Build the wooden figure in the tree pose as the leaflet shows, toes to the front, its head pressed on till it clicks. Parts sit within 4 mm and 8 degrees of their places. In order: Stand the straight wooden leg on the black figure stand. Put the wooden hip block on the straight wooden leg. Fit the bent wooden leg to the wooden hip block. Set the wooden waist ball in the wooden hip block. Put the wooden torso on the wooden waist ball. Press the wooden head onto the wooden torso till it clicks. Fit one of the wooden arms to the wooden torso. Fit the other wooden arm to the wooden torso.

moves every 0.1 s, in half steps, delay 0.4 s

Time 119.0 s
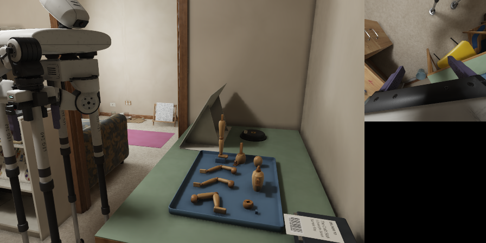C516 R400561434500600500548500588110e329536481

hold
R500494500
R500480500e500482500
R500464500e500464500
R500450500e500452500
R500450500e502452500
R500454500e500456500
R500466500e498462500
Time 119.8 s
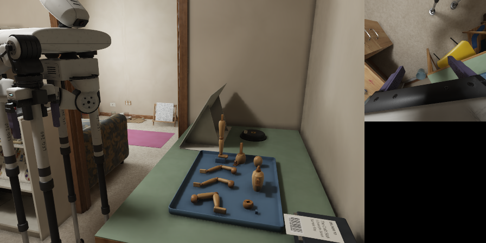C516 R400559434500600500548500588110e329535481

Re498476500
hold
hold
R500498500
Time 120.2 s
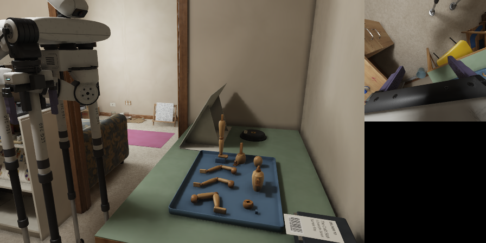C516 R400549434500600500548500588110e329525481

hold
B501500501
B508498506
B521496517
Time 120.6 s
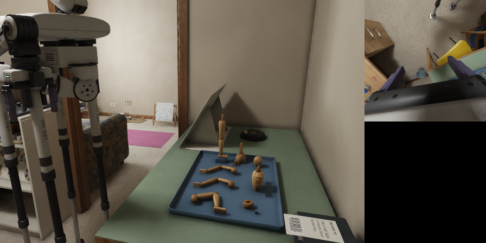C516 R400548434500600500548500588110e329522481

B537493530
B550491540
B559489546
B561489548
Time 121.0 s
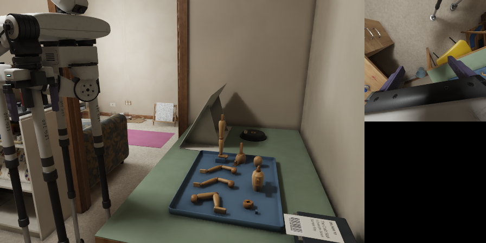C516 R402547434500600500547500588110e330522481

B558490547
B550491541
B538493531
B523495519
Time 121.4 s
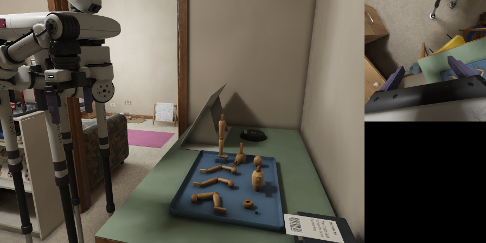C516 R434548428500600500536500593110e354522468

hold
hold
hold
hold
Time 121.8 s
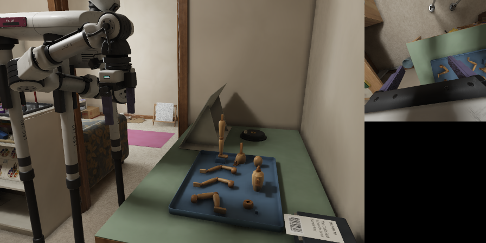C516 R464548426500600500526500597110e382522457

hold
hold
hold
R518502516500500502496e506470506
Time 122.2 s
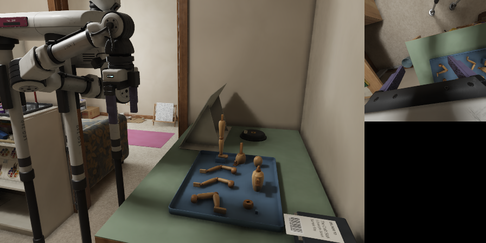C516 R465548427500600500526500597110e385522456

R540504534500498504491e518454504
R562506552500496504500e536458492
R574508562502496504485e550470480
R580510568502496506500e562474474
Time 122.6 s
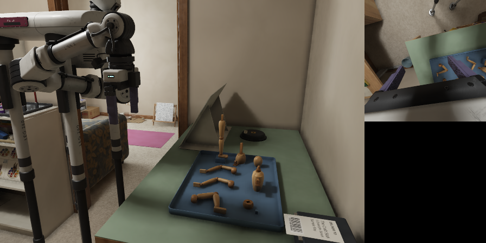C516 R465548427500600500526500597110e385522456

R582508570502496506495e568472474
R582508572502496506500e576474474
R582508572502498506494e586486470
R582510572502496506500e592492470
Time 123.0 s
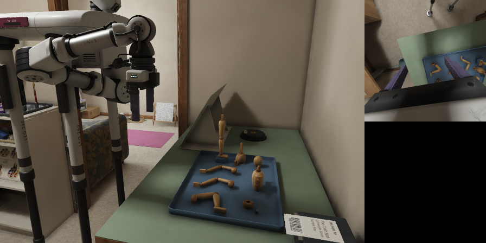C516 R478549438497600501524500597095e391514455

R584510570502496504494e598504470
R584508570502496504500
R582510570502496506494
R582508572502496506500
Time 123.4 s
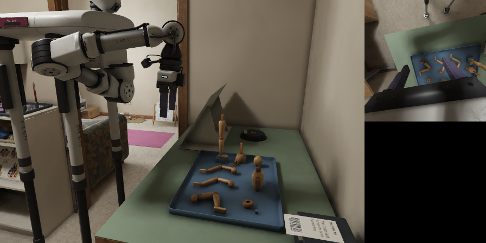C516 R494551453492600501521500598084e407509449

R582510572502496506495e608484506
R584508570502496506500e608484514
R584510570502496506494e608490518
R584510572502496504500e608496522
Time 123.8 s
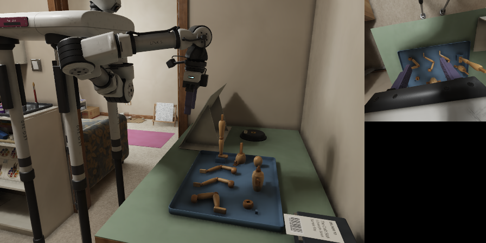C516 R511553467487599502518500598072e428508445

R582510572500496504494e608500528
R582510570500498506500e606502536
R582510570502498506495e604506542
R578510566502496504500e596510546
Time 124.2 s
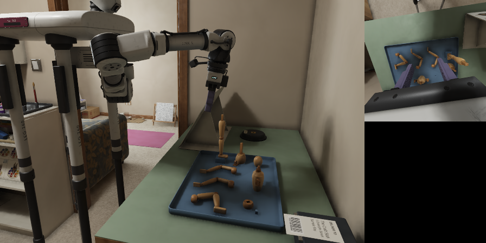C516 R528555482482598503516500599061e451505447

R570508562502496504500e586512546
R556506548
R540504534500498502500
R522504518
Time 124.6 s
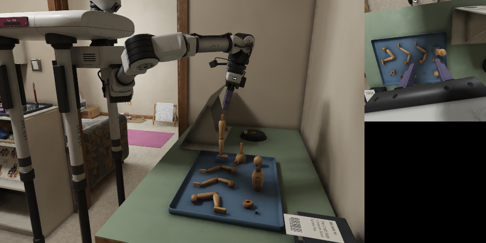C516 R545557496478598503514500599050e473506454

R508502506500500500497
R500500500500500500497
hold
hold
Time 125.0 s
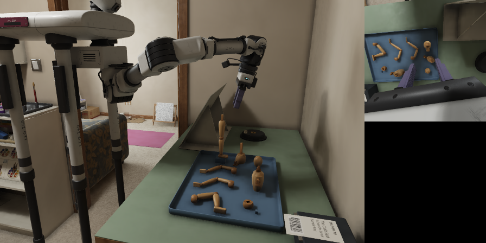C516 R555558506476597503512500599050e488508462

hold
hold
hold
R500504502500496504500
R498510506498490508500
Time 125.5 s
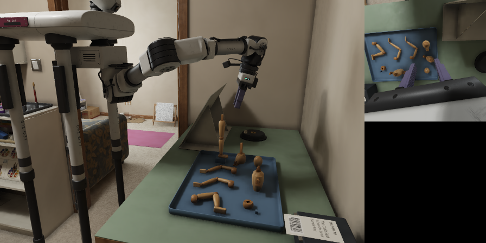C516 R556558506475597503512500599047e489508463

R496516510498482512500
R494520512496478516500
R494524514496474520500
R494526516496472522500
R494526516496472522500e540514534
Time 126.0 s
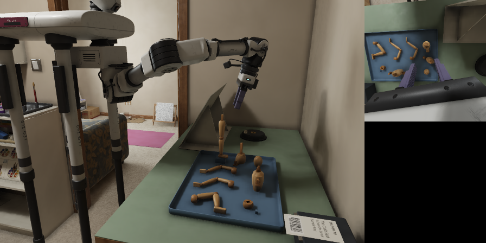C516 R555559507472596501507501600047e491509464

R494524514494472522500e538512536
R494524514494472522500e534502540
R494526516496472522500e532490546
R496524514496472522500e528478552
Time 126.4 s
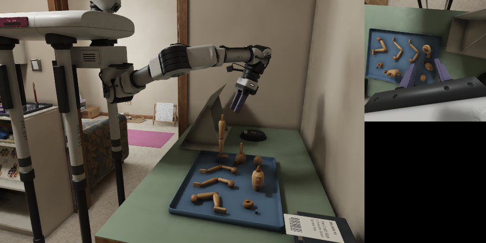C516 R554564510459591493488503599047e498513469

R496522514496472520500e526478554
R496518512496476518500e522484548
R496516510496480514500e518488540
R498512506498486510500e514492530
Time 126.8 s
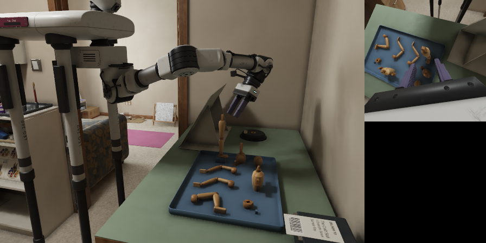C516 R553569513448583480468503595047e505513477

R500508504498490508500e510496522
R500504502e506498512
hold
hold
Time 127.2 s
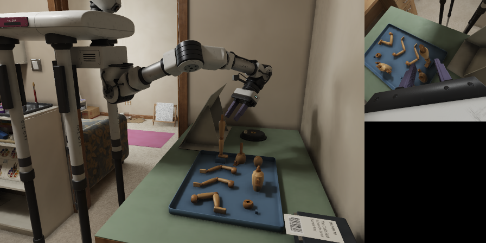C516 R552573515443576469453501588047e509510486

R500500500
hold
hold
R482512490
R462524480500500498500
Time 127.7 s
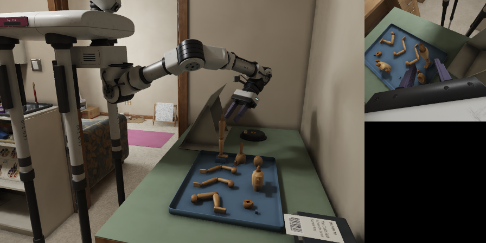C516 R552574515442574467451500587047e511509489

R454530474
R458528476
R466524482e480492476
R476518486
R488508494
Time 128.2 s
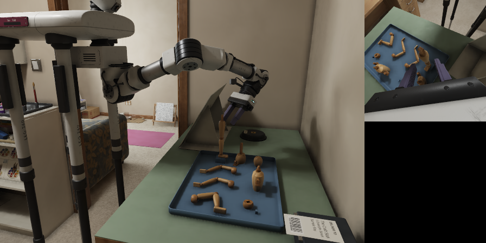C516 R547577512442575467451501587047e509509486

hold
R500500500
R500500500500500500460
R500500500500500500460
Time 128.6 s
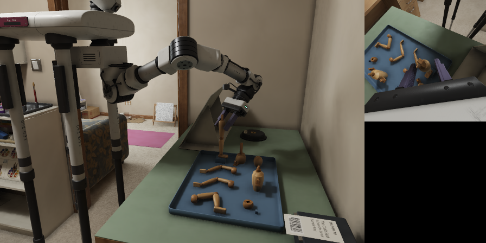C516 R541581509443575467451501587047e505507481

R500500500500500500460
hold
R500500500500500500460
R500500500500500500472
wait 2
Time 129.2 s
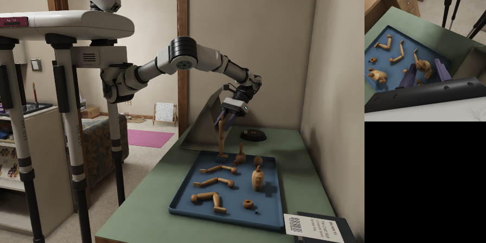C516 R541581509442575467451501587043e504507480

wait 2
R500490500
R500476500
R502464500
R502460500
R502456500500496500500e490476508
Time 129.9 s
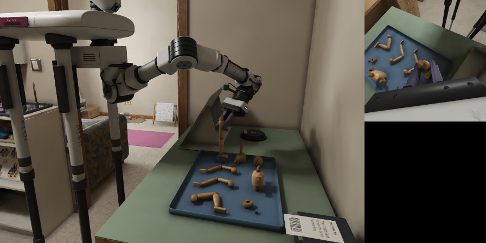C516 R541581509442575467451501587025e504507480

R504454502500492500500e492474512
R508464506500486500500e498482514
R512478510500480502500e504490516
R518490512500472502500
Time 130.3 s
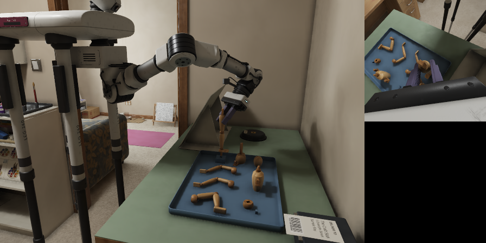C516 R541574509443575467451501587025e503505480

R522494514500466500500
R524498516500462500500
R526500518500460500500
R526502518500458500500e510496522
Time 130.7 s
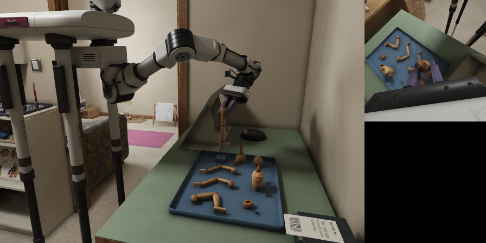C516 R543568510446575461441500581025e502501483

R526502518500458498500e506492520
R526500518500458498500e506494518
R528500520500460500500e506496516
R528500520500460500500
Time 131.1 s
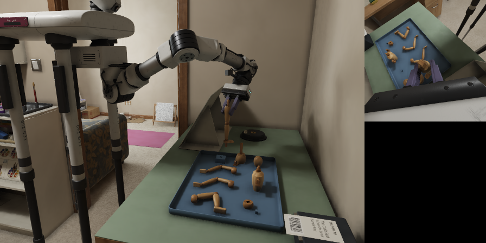C516 R548567514459575448422500562025e505502487

R528500520500460500500
R526500520500458500500
R526500520500460500500
R528500522500460500500
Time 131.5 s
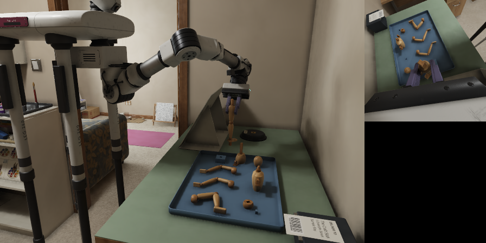C516 R554568517476575438407500537025e506501491

R528500522500460498500e504512492
R526500524500458498500e502514488
R524502524500460500500e500506492
R526500524500460500500e500506494
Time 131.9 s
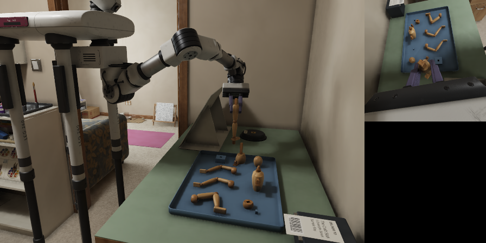C516 R559568521494574433400500509025e507500492

R524500526502460500500e504520484
R524500526500460500500e502520482
R522502528500458500500e500512486
R522500530500458500500e502522482
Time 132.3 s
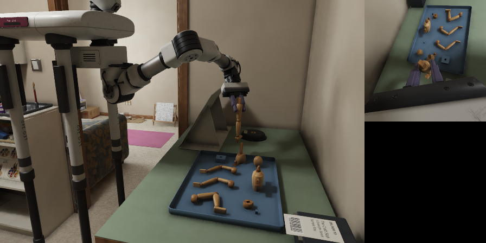C516 R564568526514574435402500480025e508502491

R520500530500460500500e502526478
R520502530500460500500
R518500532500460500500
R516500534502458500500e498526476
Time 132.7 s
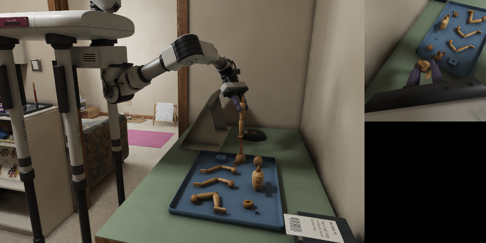C516 R569568532532574441412500452025e508505489

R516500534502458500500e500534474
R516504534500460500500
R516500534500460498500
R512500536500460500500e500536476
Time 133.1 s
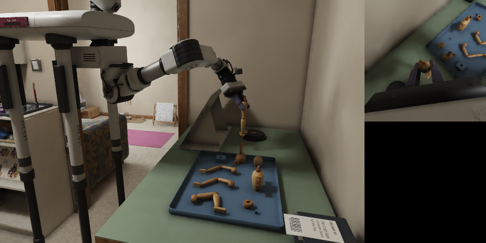C516 R573568539547574452429500430025e508508485

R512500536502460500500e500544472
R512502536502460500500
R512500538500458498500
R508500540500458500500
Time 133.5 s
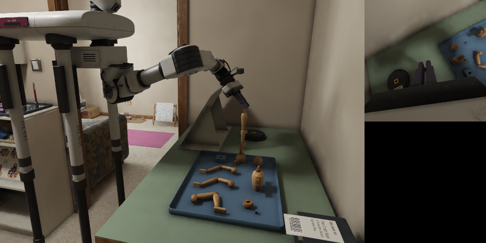C516 R576568546559574468452500412007e508513481

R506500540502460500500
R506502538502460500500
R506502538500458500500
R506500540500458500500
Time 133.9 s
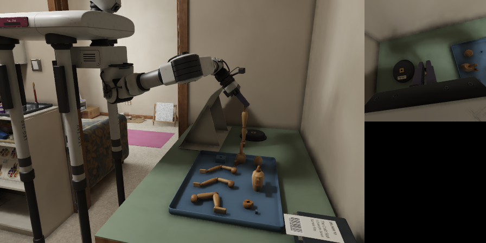C516 R578568553565574486480500402007e507520477

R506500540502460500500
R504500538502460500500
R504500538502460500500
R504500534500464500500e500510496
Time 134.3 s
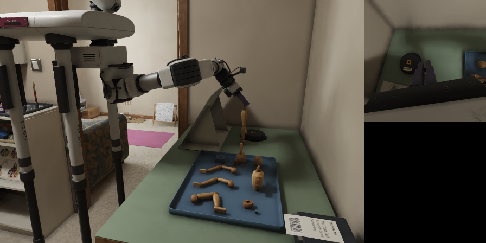C516 R579568561566575506508500400007e506523474

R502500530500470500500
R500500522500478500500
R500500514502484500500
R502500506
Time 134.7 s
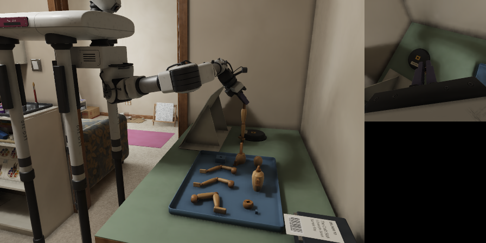C516 R580568569562575524536501407007e506527472

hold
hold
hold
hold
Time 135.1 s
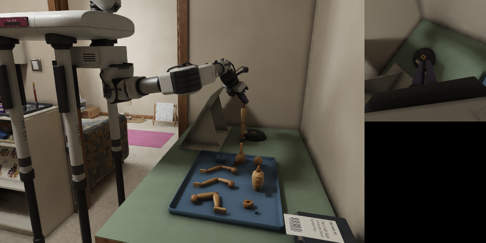C516 R581568573558575533549501413007e507529472

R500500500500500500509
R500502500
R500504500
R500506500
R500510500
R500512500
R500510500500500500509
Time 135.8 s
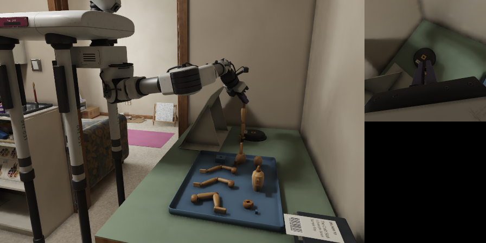C516 R581568573558574534549501413007e507529472

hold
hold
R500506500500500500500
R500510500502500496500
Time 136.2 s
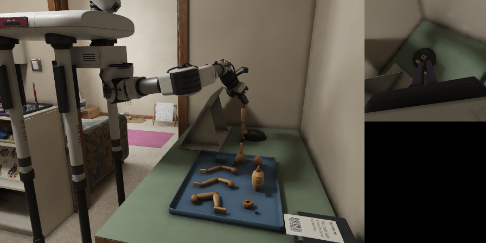C516 R581569573558574534549501413008e507529472

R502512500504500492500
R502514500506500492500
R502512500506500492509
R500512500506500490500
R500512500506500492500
